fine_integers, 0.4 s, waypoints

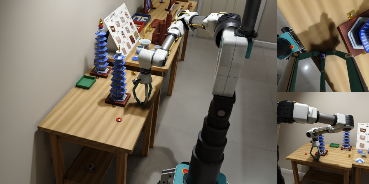R 406 -185 16, 0 0 -100, 50 -87 0, 28, tips 0 -20 200, 17 10 199, -18 10 199. Base. Camera 152 1132 979, 18 -81 -55, -97 -25 6
40620,-18459,1550,-30323,-8051,52,2777,0,-2040,19955,1738,1028,19897,-1762,1000,19945,0,0,0

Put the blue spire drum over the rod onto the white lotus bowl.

40623,-18497,1376,-30371,-8063,-30,1901,0,-1500,19956,1387,824,19964,-1344,792,19946,-2,0,0
